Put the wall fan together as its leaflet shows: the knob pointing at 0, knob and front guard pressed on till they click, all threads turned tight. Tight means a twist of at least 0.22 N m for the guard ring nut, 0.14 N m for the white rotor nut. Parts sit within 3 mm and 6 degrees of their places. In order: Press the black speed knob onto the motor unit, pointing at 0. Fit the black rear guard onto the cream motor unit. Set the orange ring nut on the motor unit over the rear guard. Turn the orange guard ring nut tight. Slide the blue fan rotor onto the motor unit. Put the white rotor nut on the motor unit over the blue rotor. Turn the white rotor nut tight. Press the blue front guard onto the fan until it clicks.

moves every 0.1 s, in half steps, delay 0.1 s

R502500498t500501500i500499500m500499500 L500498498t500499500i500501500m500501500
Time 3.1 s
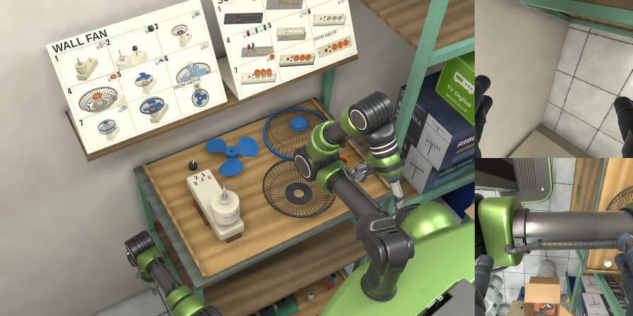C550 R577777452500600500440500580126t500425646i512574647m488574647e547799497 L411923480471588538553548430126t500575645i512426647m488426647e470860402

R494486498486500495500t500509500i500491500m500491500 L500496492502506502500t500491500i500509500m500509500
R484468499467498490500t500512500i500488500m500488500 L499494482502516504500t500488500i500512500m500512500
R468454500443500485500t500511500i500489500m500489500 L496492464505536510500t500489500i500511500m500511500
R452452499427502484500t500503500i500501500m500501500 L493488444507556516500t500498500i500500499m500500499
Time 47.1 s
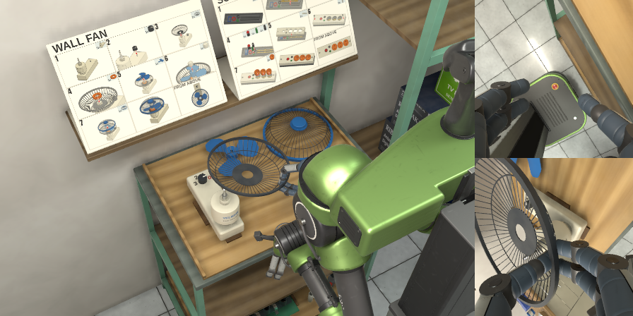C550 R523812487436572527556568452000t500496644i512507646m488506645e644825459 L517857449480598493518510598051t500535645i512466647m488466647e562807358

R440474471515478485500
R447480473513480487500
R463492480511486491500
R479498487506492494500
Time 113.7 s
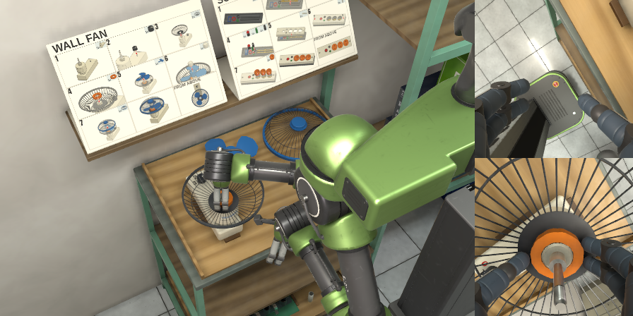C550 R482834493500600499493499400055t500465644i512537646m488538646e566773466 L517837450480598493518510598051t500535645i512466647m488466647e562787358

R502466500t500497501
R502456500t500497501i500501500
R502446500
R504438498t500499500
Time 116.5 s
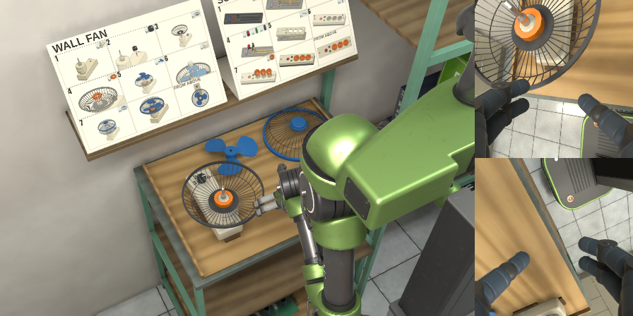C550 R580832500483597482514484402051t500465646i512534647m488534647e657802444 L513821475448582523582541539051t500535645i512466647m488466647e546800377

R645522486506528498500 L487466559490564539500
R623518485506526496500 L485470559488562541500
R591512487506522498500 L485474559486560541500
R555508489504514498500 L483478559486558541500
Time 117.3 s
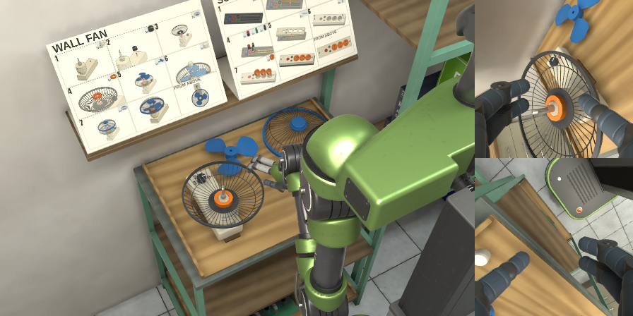C550 R612837497480597491493489401051t500465646i512534647m488534647e665787410 L507811496442561554558578475051t500535645i512466647m488466647e540804396

L485494551480544539500
L483498549476542539500
L483500549474544539500
L483504553470544540500
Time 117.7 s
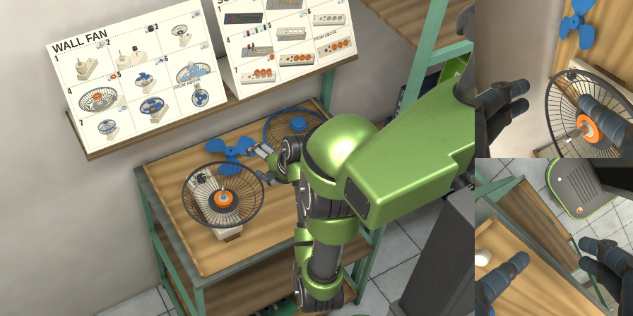C550 R612837497480598491493489401051t500465646i512534647m488534647e665787411 L505810506444555562528583452051t500535645i512466647m488466647e539805404

L483506557467546544500
L483510559463548546500
L482512561457550548500
L487512549464542538500
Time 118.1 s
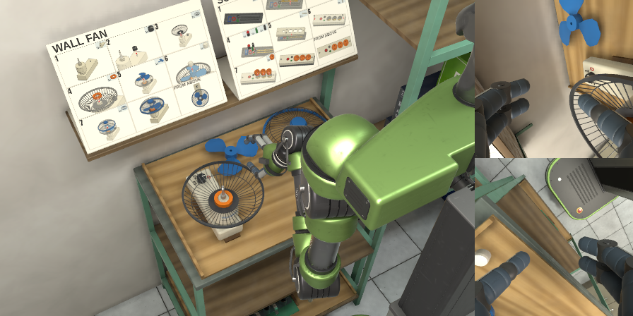C550 R612837497480598491493489401051t500465646i512534647m488534647e665787411 L501811516448553567492575434051t500535645i512466647m488466647e538805412

hold
hold
L500498498498502502500
R500498496
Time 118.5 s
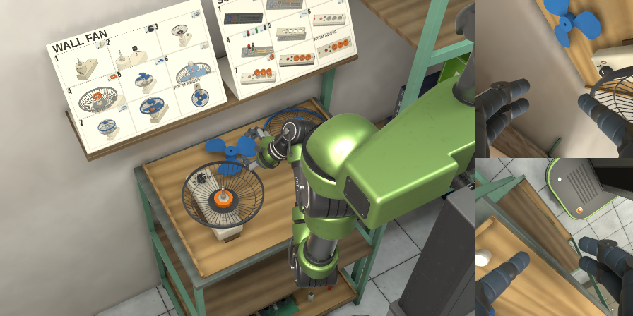C550 R612837497480598491493489401051t500465646i512534647m488534647e665787411 L500813522451556567468560427051t500535645i512466647m488466647e538805418

L500498498
hold
hold
hold
R498500500
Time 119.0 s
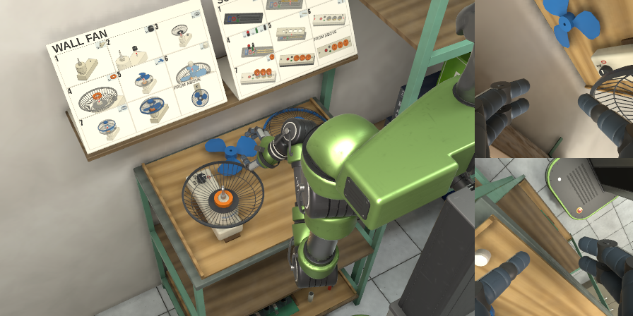C550 R612837497480598491493489401051t500465646i512534647m488534647e665787411 L500813522451556567467560427051t500535645i512466647m488466647e538805418

hold
hold
R500500498
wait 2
L495508520485516515500
L490516539468532530500
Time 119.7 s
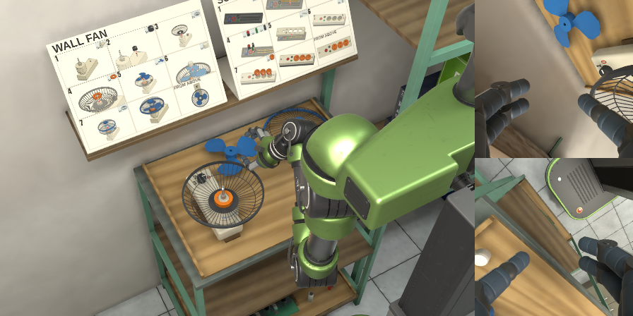C550 R612837497480598491493489401051t500465646i512534647m488534647e665787411 L500813522451556567467560427051t500535645i512466647m488466647e538805418

L487522555454544539500
R500500500 L487526559450548541500
L488532561448550541500
L488538563445552543500
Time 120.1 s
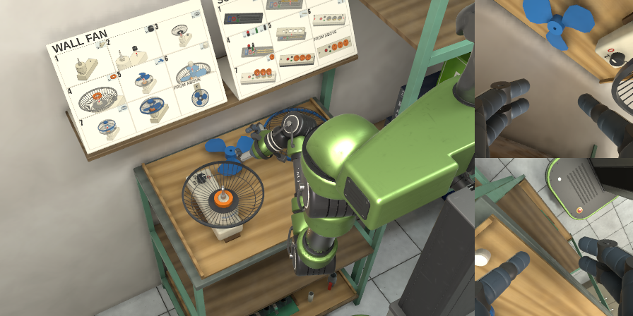C550 R612837497480598491493489401051t500465646i512534647m488534647e665787411 L498817531455563564438530427051t500535645i512466647m488466647e538804426

L488544565441558543500
L486550567437562545500
L484554565435562542500
L484556561440562541500
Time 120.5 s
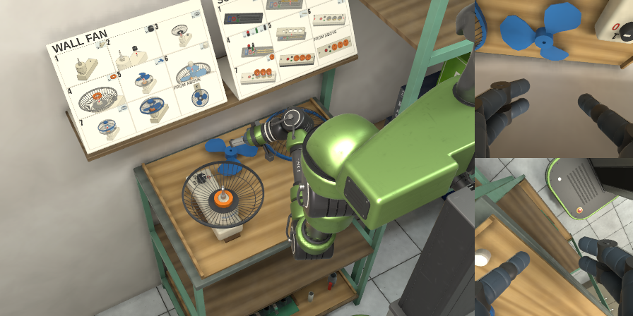C550 R612837497480598491493489401051t500465646i512534647m488534647e665787411 L496825543458573554414488450051t500535645i512466647m488466647e537801435

L485556553444560537500
L485556547450558533500
L486556541454556529500
L484558539456556528500
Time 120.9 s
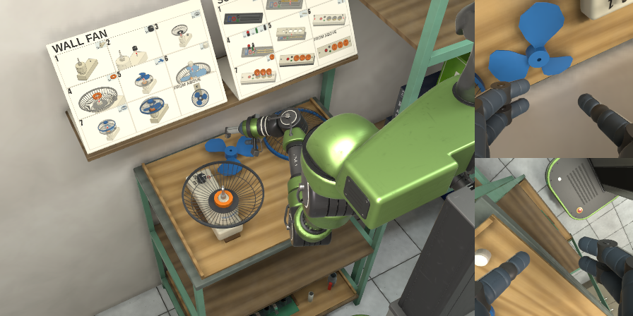C550 R612837497480598491493489401051t500465646i512534647m488534647e665787411 L493835553458580543410458492051t500535645i512466647m488466647e537799443

L482562537456558526500
L482566539456558526500
L482564535461554518500
L484560529465544510500
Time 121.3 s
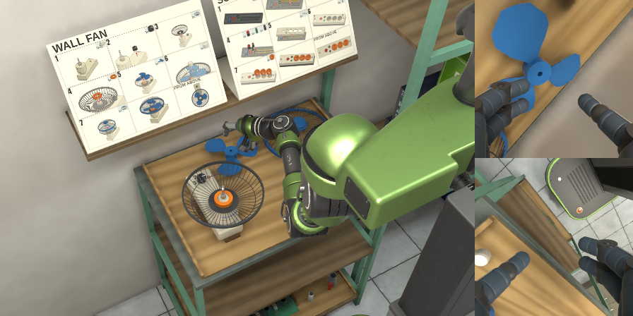C550 R612837497480598491493489401051t500465646i512534647m488534647e665787411 L490846560459584534422448535051t500535645i512466647m488466647e535796448

L487548521474530497500
L491536516481516489500
L494522508489506487500
L498512504493500490500
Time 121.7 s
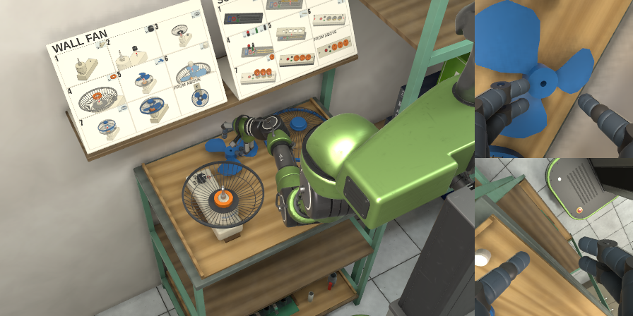C550 R612837497480598491493489401051t500465646i512534647m488534647e665787411 L488855564465590527429456555051t500535645i512466647m488466647e532793455

hold
hold
hold
hold
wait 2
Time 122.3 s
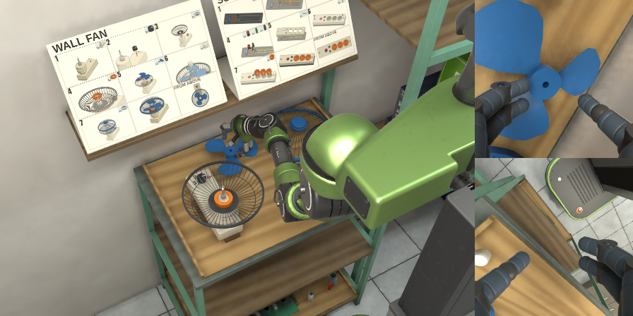C550 R612837497480598491493489401051t500465646i512534647m488534647e666787411 L488856564468591525428459556051t500535645i512466647m488466647e531791457

L500498496
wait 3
L498502498498500498500
L496506498496502496500
L494510500492502492500
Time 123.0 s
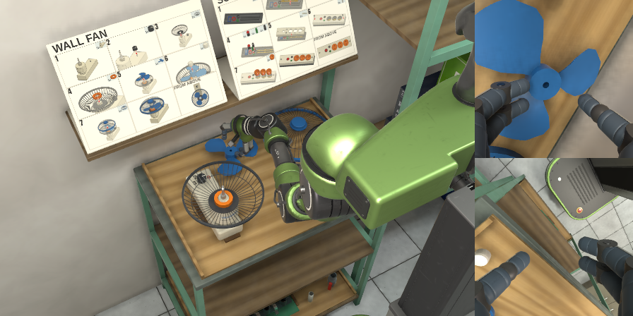C550 R612837497480598491493489401051t500465646i512534647m488534647e665787411 L488856564468592525428460556051t500535645i512466647m488466647e531791457

L494514500491500487500
L492516500489500485500
L492518500487500483500
L494516500487500481500
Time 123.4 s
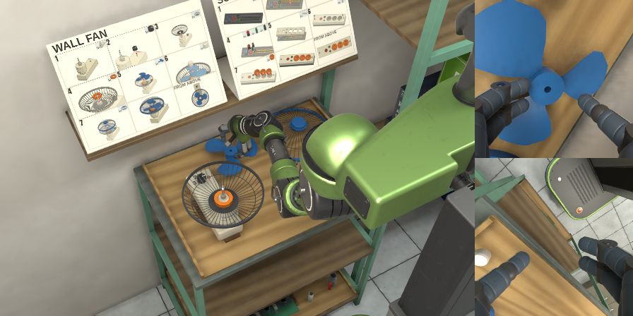C550 R612837497480598491493489401051t500465646i512534647m488534647e665787411 L487859564474595520426467558051t500535645i512466647m488466647e529789460

L496512500487500481500
L498512498487500483500
L498512498487500483500
L498512500489500485500
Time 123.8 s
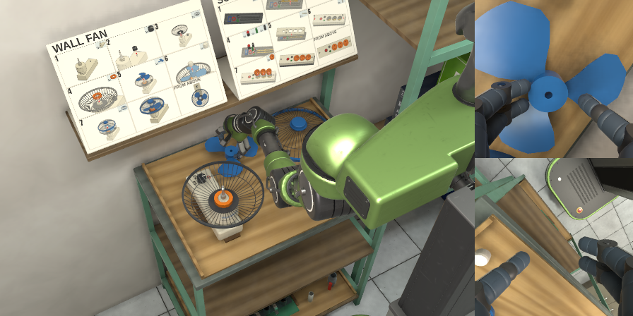C550 R612837497480598491493489401051t500465646i512534647m488534647e666787411 L486861564484598512423480561051t500535645i512468646m488466647e526785465

L498512500491500485500i500497501
L500510498493500490500i500496501
L500510498494500494500t500496500i500498501m500504500
Lt500495500m500505500
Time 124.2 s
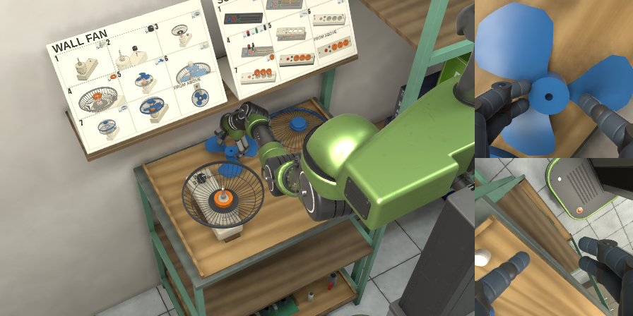C550 R612837497480598491493489401051t500465646i512534647m488534647e665787411 L486862564493600506422491562050t500535645i512468645m488466647e523780471

L502508496500500498500i500499501m500505500
Lt500495500m500505500
Lt500495500m500500499
Lt500495500m500499500
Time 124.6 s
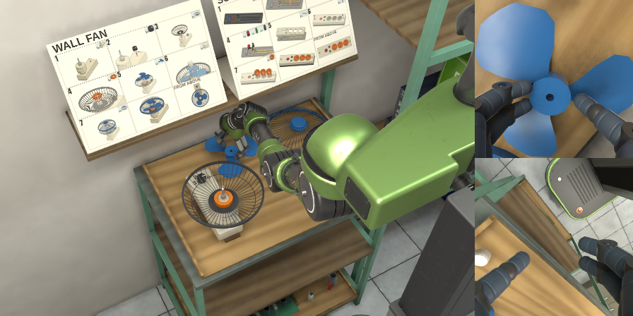C550 R612837497480598491493489401051t500465646i512534647m488534647e665787411 L486863564495600504422494562043t500530645i512470645m488470647e523779472

Lt500495500
Lt500495500
Lt500495500
Lt500498499i500501501m500502499
Lt500495498i500504501m500506499
Lt500491497i500508500m500509498
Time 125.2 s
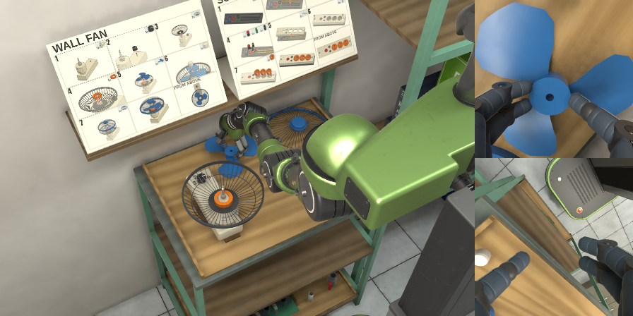C550 R612837497480598491493489401051t500465646i512534647m488534647e665787411 L486863564495600504422494562037t500524645i512469645m488470646e522779472

Lt500490497i500507500
Lt500490497i500507500
Li500507500
Lt500490497
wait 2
L500502496
L500498496502500502500
L502494496
L504490494502502504500i500508499
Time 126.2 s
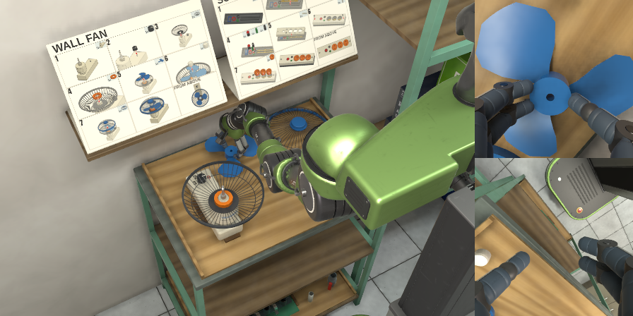C550 R612837497480598491493489401051t500465646i512534647m488534647e665787411 L486863564495600504422494562035t500523645i512470645m488472646e523779472

L508490492504504504500
L513488491506504504500t500492498i500508499m500505500
L515490489506504506500t500494498i500506499m500504499
L517490489506504506500
